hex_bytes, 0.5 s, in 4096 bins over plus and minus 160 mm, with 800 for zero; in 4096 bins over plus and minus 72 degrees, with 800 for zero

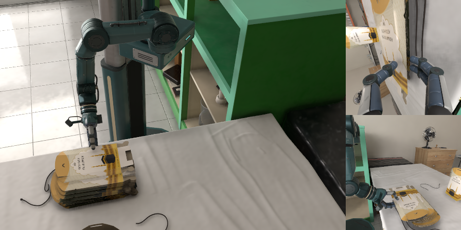R -261 1093 987, 18 56 -81, -12 83 55, 22, tips 0 -18 122, 10 18 123, -10 18 123. Camera 1156, 2 68 73, 100 -3 0

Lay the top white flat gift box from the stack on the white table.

7F57D983B800800800F058008667FF80078E800800786801
